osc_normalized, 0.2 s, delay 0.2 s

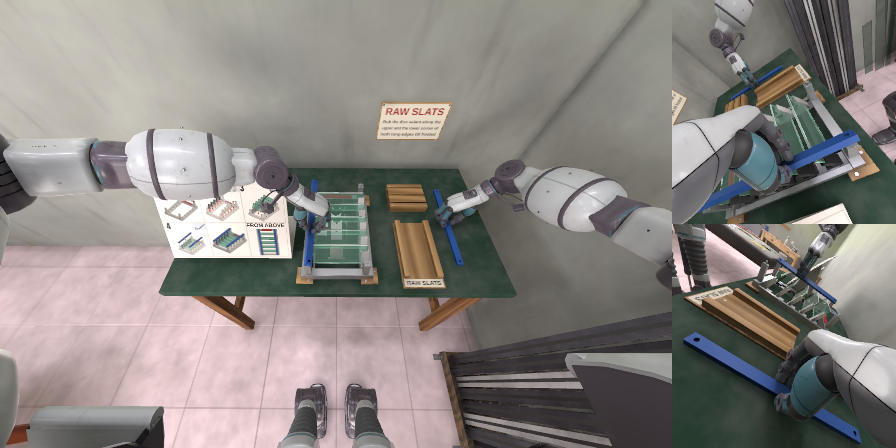R 631 -436 22, 0 5 -100, 2 100 5, 16, tips 19 38 153, 33 74 154, 8 74 154. L 531 84 128, 0 16 -99, -10 98 16, 8, tips 20 -45 152, 34 -70 154, 9 -77 154. Base. Head 0 54. Camera 111 1 729, 58 0 -81, 0 -100 0

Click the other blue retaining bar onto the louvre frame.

[0.000, 0.000, 0.000, 0.000, 0.000, 0.000, 0.98, 0.000, 0.000, 0.000, 0.000, 0.000, 0.000, 0.000, 0.000, 0.000, 0.000, -0.002, 0.004, 0.000, 0.000, 0.000, 1.00, 0.000, 0.000, 0.000, 0.000, 0.000, 0.000, 0.000, 0.000, 0.000, 0.000, 0.000, 0.000, 0.000, 0.000]
